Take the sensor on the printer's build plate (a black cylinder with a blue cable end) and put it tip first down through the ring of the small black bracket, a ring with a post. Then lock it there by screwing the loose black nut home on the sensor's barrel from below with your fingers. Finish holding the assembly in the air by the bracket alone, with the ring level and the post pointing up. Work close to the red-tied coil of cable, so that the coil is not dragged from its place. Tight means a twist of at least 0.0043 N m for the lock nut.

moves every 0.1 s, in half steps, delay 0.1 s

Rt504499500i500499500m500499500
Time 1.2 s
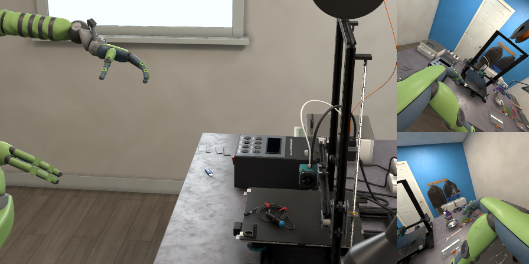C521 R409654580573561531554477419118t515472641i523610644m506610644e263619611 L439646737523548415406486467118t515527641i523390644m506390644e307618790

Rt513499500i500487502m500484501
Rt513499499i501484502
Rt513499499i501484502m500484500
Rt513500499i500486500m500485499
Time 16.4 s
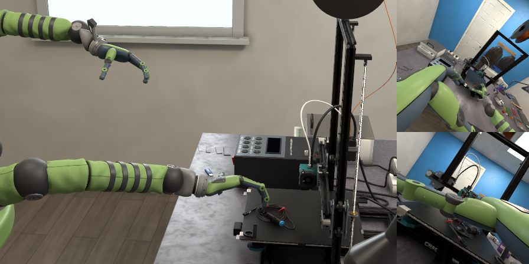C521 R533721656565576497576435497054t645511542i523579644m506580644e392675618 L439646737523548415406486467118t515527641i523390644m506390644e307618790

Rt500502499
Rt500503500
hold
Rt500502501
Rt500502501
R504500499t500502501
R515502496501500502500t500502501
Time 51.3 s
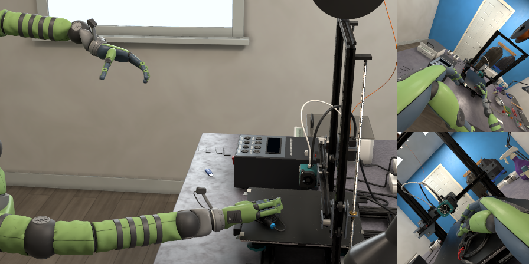C521 R543716659566514573574475438024t515539646i522583646m506575644e396712609 L439646737523548415406486467118t515527641i523390644m506390644e307618790

Rt501504500i501505498m500508500
Rt501503500i501505498m500508500
Rm500507500
Rm500507500
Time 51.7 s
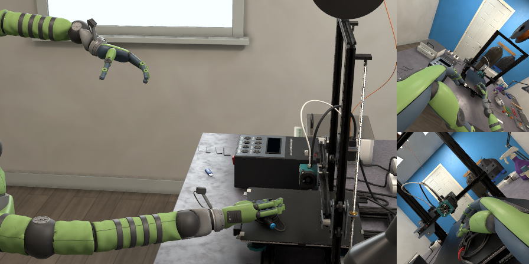C521 R543716659566514573574475438029t516543646i523589644m506585644e396712609 L439646737523548415406486467118t515527641i523390644m506390644e307618790

Ri500501500m500505499
hold
hold
Rm500501500
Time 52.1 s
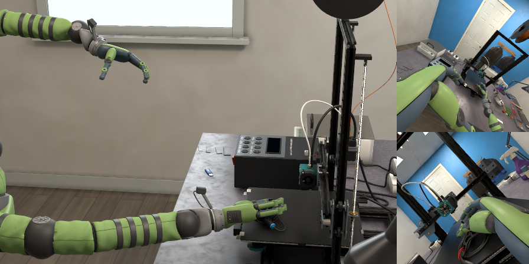C521 R543716659566514573574475438032t517543646i523590644m506590643e396712609 L439646737523548415406486467118t515527641i523390644m506390644e307618790

hold
R497492500 L497494500
R497480500e501490504 L497480500e503482500
R498460501e501470504 L497462500e503464500
R497442500e501452504 L497444500e502448499
R497432500e501440502 L497434500e503444497
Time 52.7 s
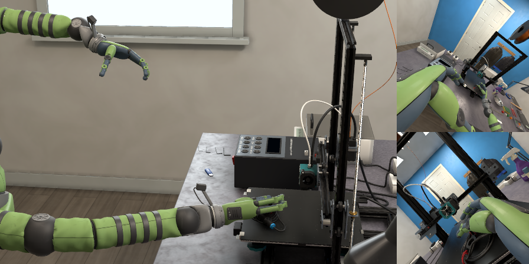C521 R543711659566514573574475438032t517543646i523590644m506590643e396708609 L439641737523548415406486467118t515527641i523390644m506390644e307614790

R497434500e501440502 L499436498e503444497
R497440500e500444503 L499440498e504444499
R497452500e501454504 L499452498e503444500
Re501472504 Le503460500
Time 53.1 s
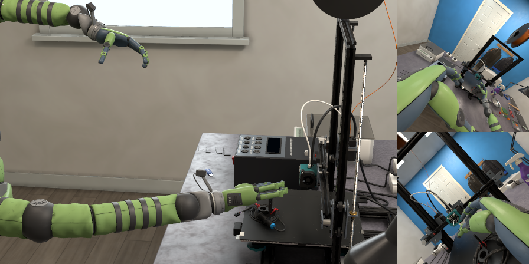C521 R543700659566514573574475438032t517543646i523590644m506590643e396698609 L439630737523548415406486467118t515527641i523390644m506390644e307605790

hold
hold
hold
L496496498
R497494500
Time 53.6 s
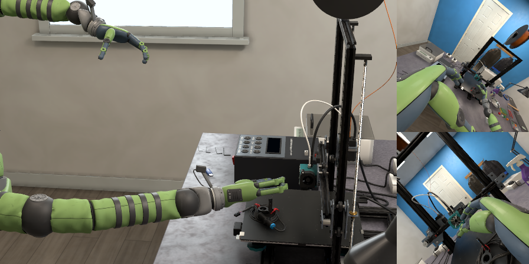C521 R543700659566514573574475438032t517543646i523590644m506590643e396697609 L439630737523548415407486467118t515527641i523390644m506390644e307602790

hold
R497496497499500498500
R496496495494498499500
R495496488487498500500
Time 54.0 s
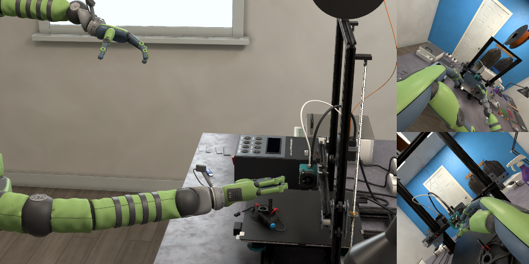C521 R543700659566515574574474438032t517543646i523590644m506590643e396697609 L439630737523548415406486467118t515527641i523390644m506390644e307602790

R493494482478496502500
R491494476468494503500
R490492472461492503500
R490492469457490504500
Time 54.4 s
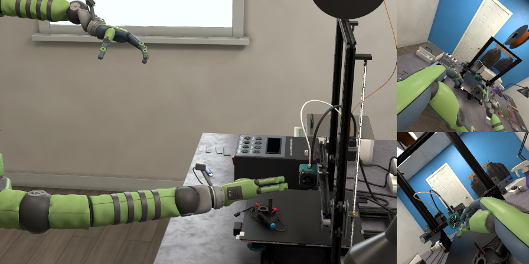C521 R542700655563529572577465446032t517543646i523590644m506590643e395691606 L439630737523548415406486467118t515527641i523390644m506390644e307602790

R490492469454490504500
R489492468454490504500
R489492468454492504500
R489492468454492504500
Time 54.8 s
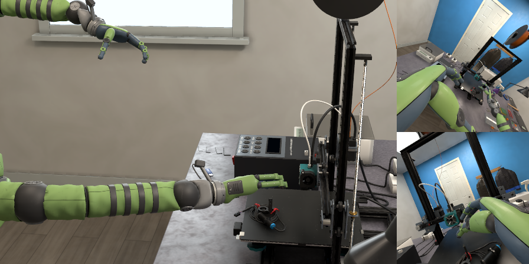C521 R541701650559546566580456459032t517543646i523590644m506590643e394683604 L439629737523548415406486467118t515527641i523390644m506390644e307602790

R489492471454490504500
R490498472454490504500
R491504474454490504500
R492508475454490504500
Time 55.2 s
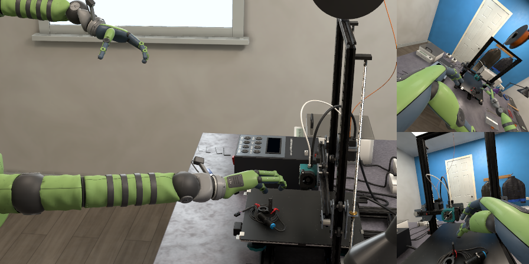C521 R539702644554565553583449478032t517543646i523590644m506590643e393678605 L439629737523548415406486467118t515527641i523390644m506390644e307602790

R494510477454490504500
R495514478454490504500
R495516478454492504500
R495518478454492504500
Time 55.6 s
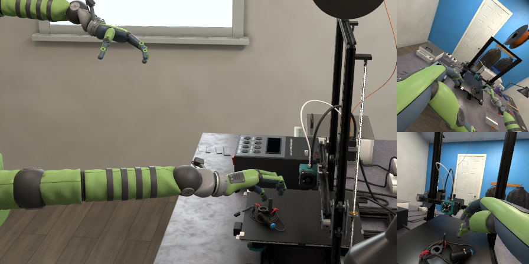C521 R538705640550577539585447495032t517543646i523590644m506590643e394677608 L439629737523548415407486467118t515527641i523390644m506390644e307602790

R493516479454490504500
R493518479456490503500
R493516482459492503500
R494514484466494502500
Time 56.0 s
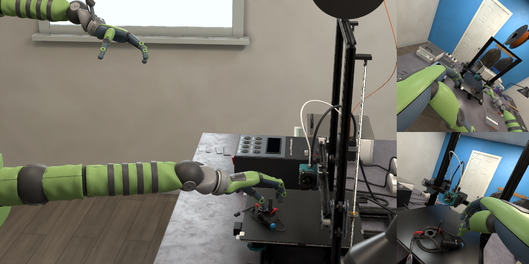C521 R538709635547586519586451514032t517543646i523590644m506590643e395676612 L439630737523548415407486467118t515527641i523390644m506390644e307602790

R494508487473496502500
R495506491483496501500
hold
hold
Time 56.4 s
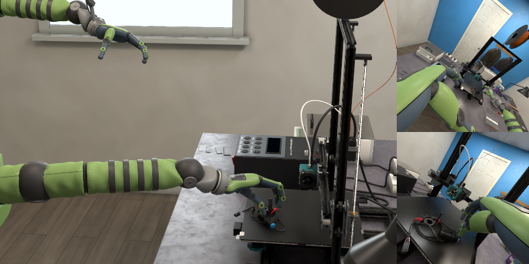C521 R537710633546588511586453520032t517543646i523590644m506590643e395676614 L439629737523548415406486467118t515527641i523390644m506390644e307602790

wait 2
Rt502510499i500506500m500506500
hold
Rt501508499
hold
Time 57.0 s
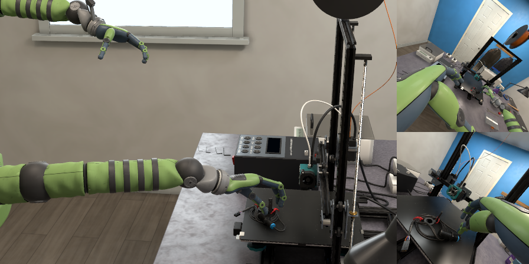C521 R537710633546588511586453521028t518553645i523596644m506596643e395676614 L439629737523548415406486467118t515527641i523390644m506390644e307602790

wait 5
R496502498500496500500
R495508494499492498500
R492520491499486498500
R493528488500482497500
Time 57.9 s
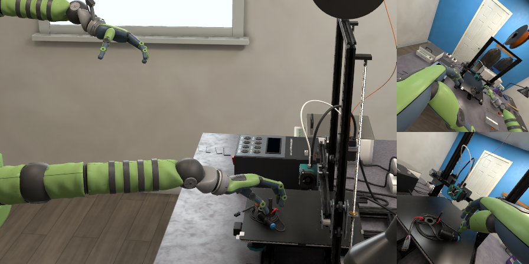C521 R537711633546588512585453523027t518554645i523596644m506596643e396678614 L439629737523548415406486467118t515527641i523390644m506390644e307602790

R494532489502482499500
R494532489502484499500
R493530495
R495526497
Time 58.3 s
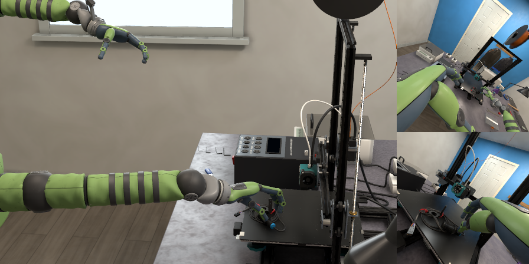C521 R537716632545588517582452531027t518554645i523596644m506596643e397685616 L439630737523548415407486467118t515527641i523390644m506390644e307602790

R495520497
R496518501 L497498500
R496512501
hold
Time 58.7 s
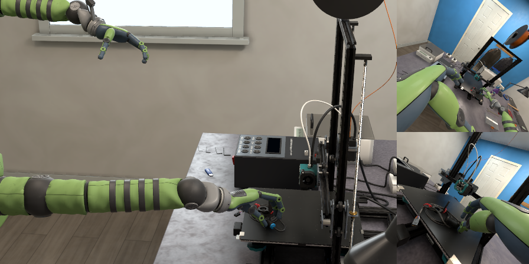C521 R536720632545588518582452532027t518554645i523596644m506596643e397686614 L439629737523548415406486467118t515527641i523390644m506390644e307602790

hold
Rt500497500i500491500m500492500
Rt501506498i500490500
Rt502508498i500490500m500492500
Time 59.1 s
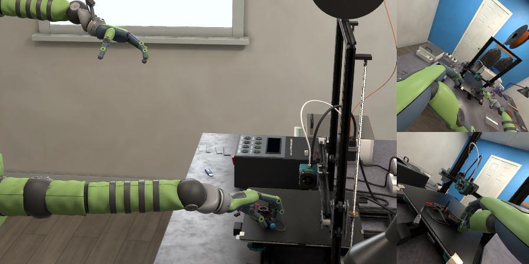C521 R536721632545588518582452532016t519557643i523587644m506589643e397686614 L439630737523548415406486467118t515527641i523390644m506390644e307602790

Rt502508497i500492500m500493500
Rt501506498i500492500m500493500
Rt501504498i500492499m500494500
Rt500501500m500493500
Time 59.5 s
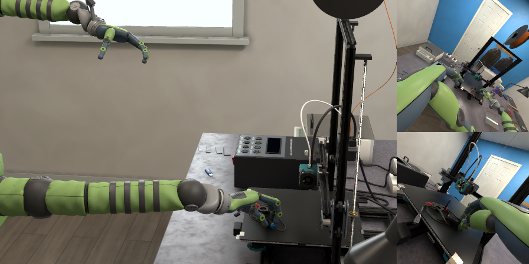C521 R536721632545588518582452532009t519558642i524583644m506582644e397686614 L439629737523548415406486467118t515527641i523390644m506390644e307602790

Rt499499500m500493500
Rt498498501m500493500
Rm500493500
Ri500496500m500494499
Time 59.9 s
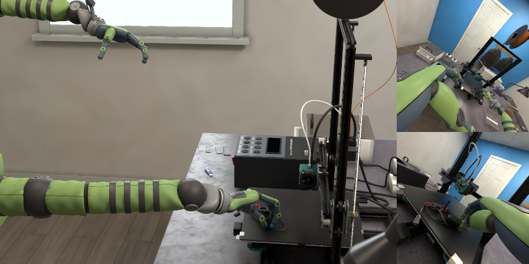C521 R536721632545588518582452532010t518554644i523580643m506578644e397686614 L439629737523548415406486467118t515527641i523390644m506390644e307602790

hold
hold
R496500501498502501500
R494500502498506504500
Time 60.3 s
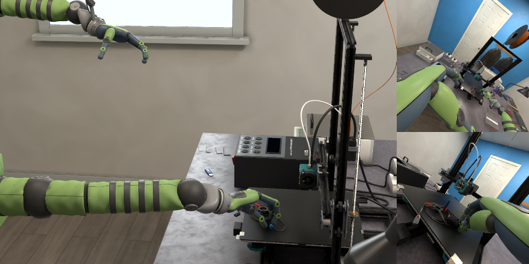C521 R536720632545588517582452531010t518554644i523579643m506577644e397686614 L439629737523548415406486467118t515527641i523390644m506390644e307602790

R491500505495514507500
R488498505495518509500
R488498505493522511500
R488498505495524512500
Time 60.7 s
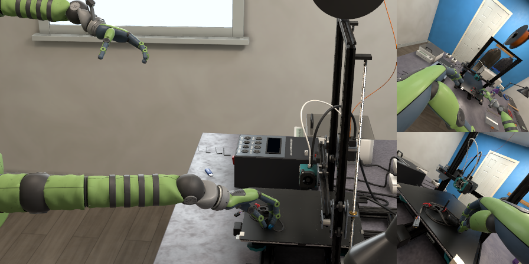C521 R535720632543590512586456525010t518554644i523579643m506577644e395680611 L439629737523548415406486467118t515527641i523390644m506390644e307602790

R488498505493524514500
R488500505494524515500
R488500505494524515500t502506499m500503500
R489500506496526514500t503509498m500506500
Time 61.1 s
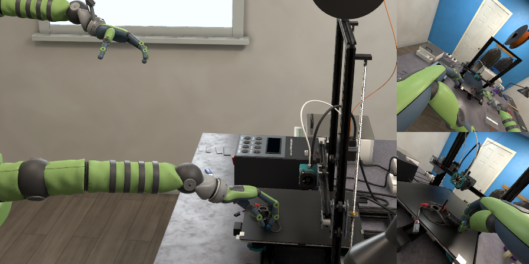C521 R534720632537593503592463512008t518557644i524581643m506579644e395673616 L439629737523548415406486467118t515527641i523390644m506390644e307602790

R489500506496526514500t504510497m500506499
R489498506496526514500t504509497m500503500
R489498506496524514500m500498500
R491498508496524514500t501503499
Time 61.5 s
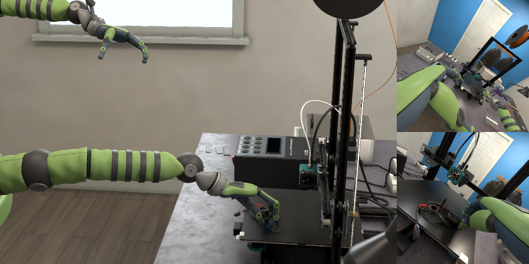C521 R532719633530595497595470500005t521562642i524583644m506582644e396671623 L439629737523548415406486467118t515527641i523390644m506390644e307602790

R491500505497520513500
R491500505498516510500t497496501m500497500
R491502502498510507500t495492502m500495500
Rt494491503m500494501
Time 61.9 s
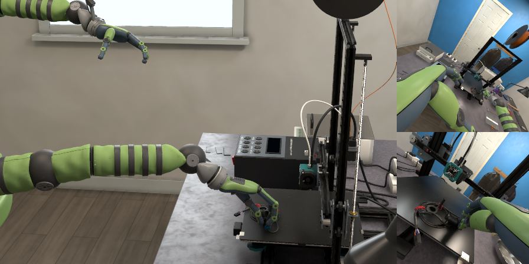C521 R532718634526596493596474492007t518558643i524580643m506580644e397676631 L439629737523548415407486467118t515527641i523390644m506390644e307602790

Rt498497501m500494500
Rt502503499m500496500
Rt503505499m501500500
R494508499m501504501
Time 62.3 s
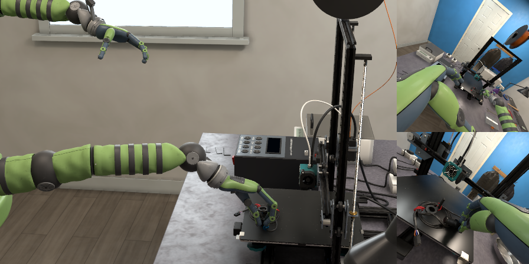C521 R532718633525596493596474491004t518557644i524577643m506576643e398676632 L439630737523548415406486467118t515527641i523390644m506390644e307602790

Rm501507501
Rt501501499m500509501
Rt502502499m499509502
R497498500500500500500t503504498m499500500
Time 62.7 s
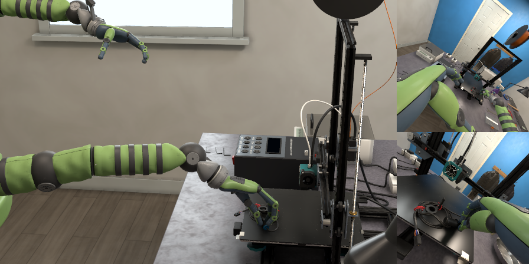C521 R532718633525597493596474491008t519559643i524579643m506586645e398677632 L439630737523548415407486467118t515527641i523390644m506390644e307602790

Rt503505498m500495499
Rm500494499
Rt501501500
hold
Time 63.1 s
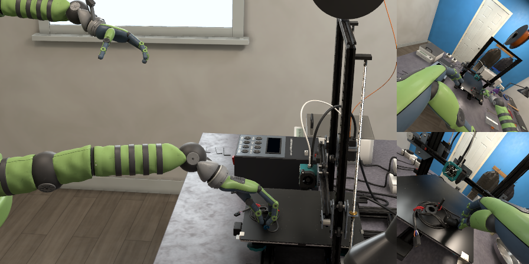C521 R532718633525596493596474491004t520561642i524579643m506580644e398677632 L439629737523548415406486467118t515527641i523390644m506390644e307602790

Rt498494501i500505500m500504500
Rt496486502i499510500m500509501
Rt495483502i498510500m500509501
Rt498491501i499510500m500509500
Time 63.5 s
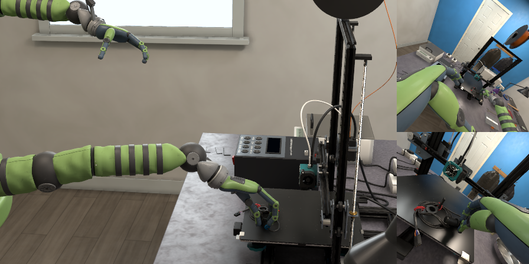C521 R532719634525597493596474491029t516546644i522589643m506589645e398677633 L439630737523548415407486467118t515527641i523390644m506390644e307602790

Rt500500501i501510500m500508500
Rt502504500i501507500m500507499
Rm500505499
hold
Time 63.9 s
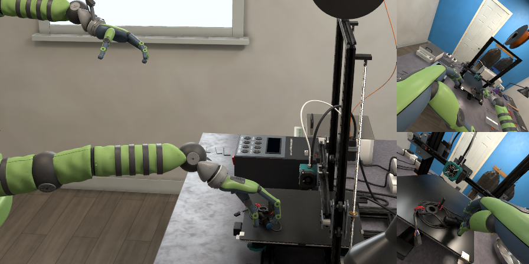C521 R532718634525597493596474491034t517548645i523597643m506597644e398677633 L439629737523548415406486467118t515527641i523390644m506390644e307602790

Rt500501500
hold
R496498498
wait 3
Rt501507499i500504500m500504500
Rt502511498i500505500m500508500
Ri500505500
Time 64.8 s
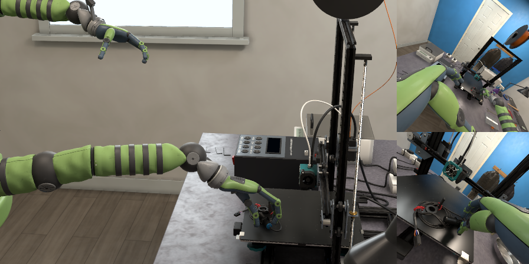C521 R532718633525597493596474491031t518555644i523601644m506603644e398677632 L439629737523548415406486467118t515527641i523390644m506390644e307602790

Rt501506499i500504500
Ri500503500
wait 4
Rt501507497i499503500m500504500
hold
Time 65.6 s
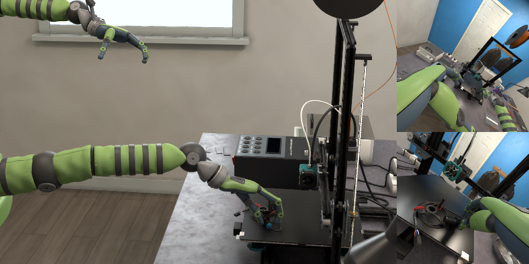C521 R532718633525597493596474491029t519562643i523605644m506606644e398677632 L439629737523548415406486467118t515527641i523390644m506390644e307602790

Rt501506498i500503500
Ri500503500
Rm500501500
Ri500501500
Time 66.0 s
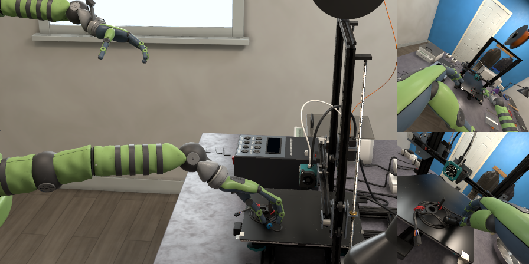C521 R532718633525597493596474491026t521569640i523610644m506610644e398677632 L439629737523548415406486467118t515527641i523390644m506390644e307602790

hold
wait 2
R496498498502496499500
R496498495502492499500
R494498492503484497500
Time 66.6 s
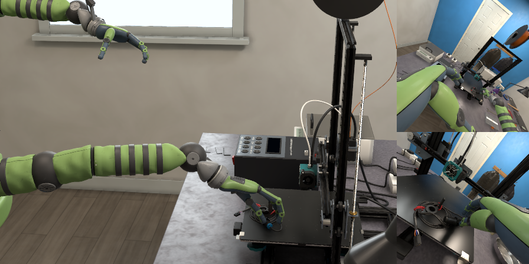C521 R532718633525596493596474493026t521569640i523610644m506610644e397676631 L439629737523548415406486467118t515527641i523390644m506390644e307602790

R494500489505476496500
R493500488507470496500
R494500489507466496500
R494498489509466495500
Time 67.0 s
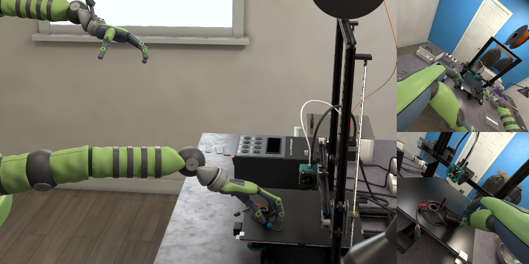C521 R531719632527596499596473504026t521569640i523610644m506610644e396674623 L439629737523548415406486467118t515527641i523390644m506390644e307602790

R495500488508466494500
R494498487508468494500
R494500489506472495500t500501500e512552524
R494508492505480496500e513548531
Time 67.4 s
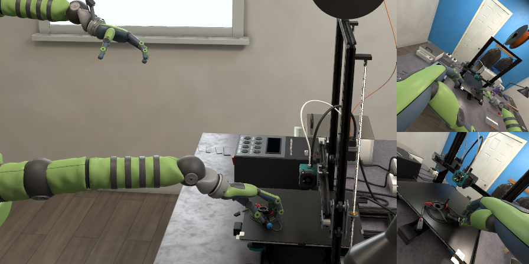C521 R531719631530595508593469521026t521569640i523610644m506610644e397679620 L439629737523548415406486467118t515527641i523390644m506390644e307602790

R495514497503486497500t501502499e506538523
R494516499t501503499e504518502
R495518497t501503499e500506484
R496512498e499504486
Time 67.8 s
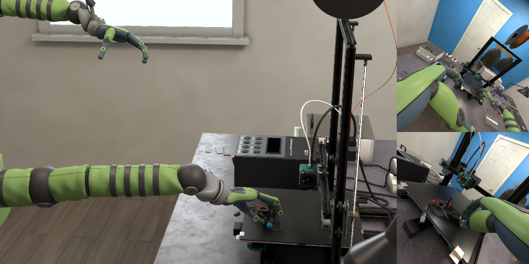C521 R531722631530595512590468528023t522573639i523610644m506610644e398684622 L439629737523548415406486467118t515527641i523390644m506390644e307602790

Rt500500499e500504490
Rt500500499
Rt500503498
hold
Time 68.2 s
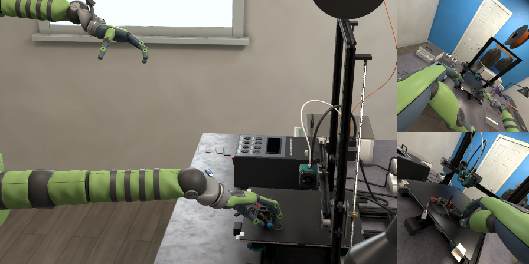C521 R531723631530595512590468528022t522573638i523610644m506610644e398684621 L439629737523548415407486467118t515527641i523390644m506390644e307602790

hold
Rt500500501
R496498501t500499501
Rt500498501
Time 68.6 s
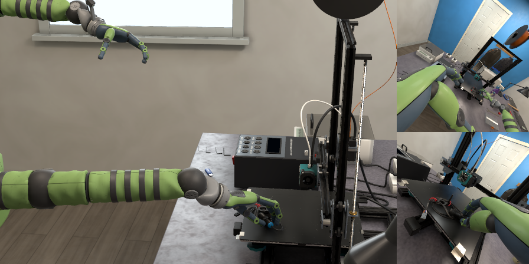C521 R531723631530595512590468528020t522575637i523610644m506610644e398684621 L439629737523548415407486467118t515527641i523390644m506390644e307602790

Rt501500500
Rt502503498
hold
hold
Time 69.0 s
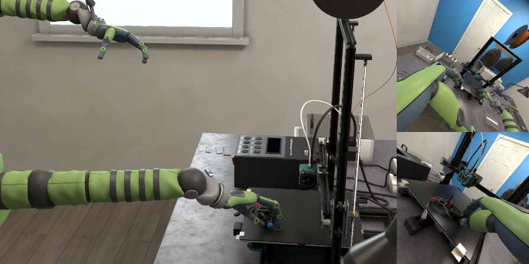C521 R531723631530595512591468528018t523577636i523610644m506610644e398684620 L439629737523548415406486467118t515527641i523390644m506390644e307602790

Rt500503499
Rt499503499
Rt499503498
Rt498500499
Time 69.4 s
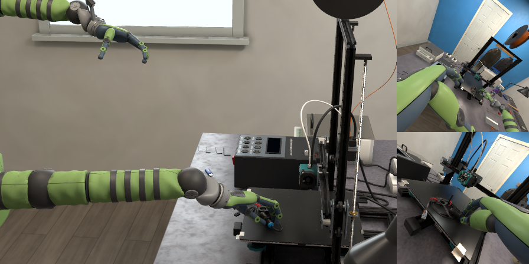C521 R531723631530595512591468528015t522580635i523610644m506610644e398684620 L439629737523548415406486467118t515527641i523390644m506390644e307602790

R497500500t498495502
R497504500t500495503
R496506501
Rt501498501
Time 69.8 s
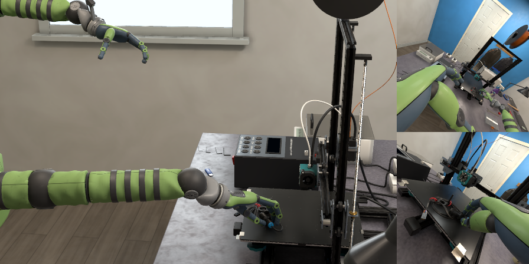C521 R531723631530595512590468528020t522576637i523610644m506610644e398684621 L439630737523548415406486467118t515527641i523390644m506390644e307602790

Rt500498501
Rt500499500
Rt501503499
hold
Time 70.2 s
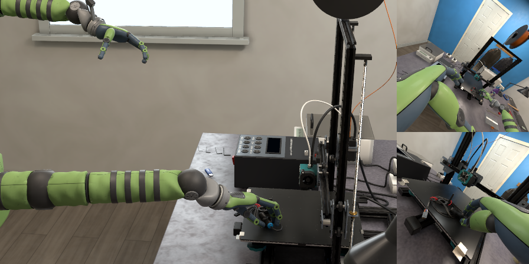C521 R531724631530595512591468528019t522576637i523610644m506610644e397684619 L439629737523548415406486467118t515527641i523390644m506390644e307602790

hold
Rt501502498
Rt500499500
R496498501t500499500
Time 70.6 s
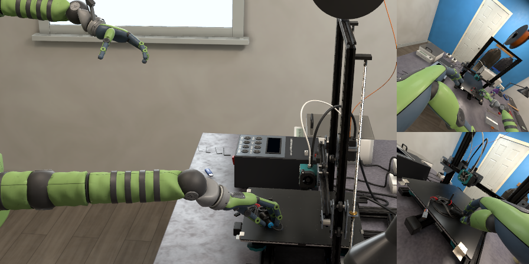C521 R531724631530595512591468528016t523579635i523610644m506610644e397684619 L439629737523548415406486467118t515527641i523390644m506390644e307602790

Rt500503499
Rt500503499
Rt500503498
Rt499499500
